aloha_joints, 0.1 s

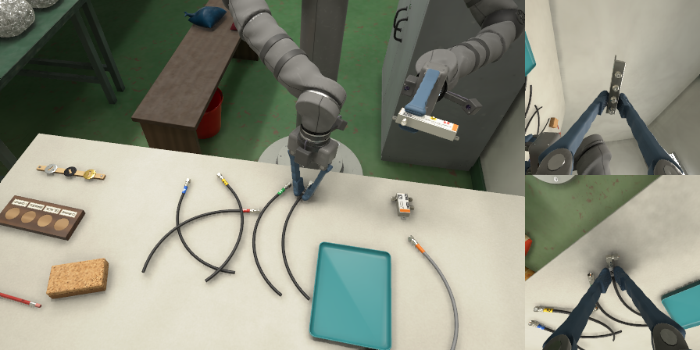R joints 79 -5 -100 38 105 -86 98, 689 -1 14, 16 -7 -98, 45 89 1, 6. L joints 33 42 -44 105 -50 -25 20, 699 179 282, 90 -35 26, -24 9 97, 16. Camera 1228 13 753, -61 -13 -78, -16 99 -4
[0.571, 0.739, -0.772, 1.824, -0.868, -0.442, 0.353, 0.13, 1.377, -0.079, -1.742, 0.663, 1.839, -1.499, 1.712, 0.05]

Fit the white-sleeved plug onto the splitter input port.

[0.572, 0.738, -0.772, 1.823, -0.869, -0.442, 0.353, 0.00, 1.382, -0.073, -1.743, 0.678, 1.839, -1.501, 1.720, 0.02]
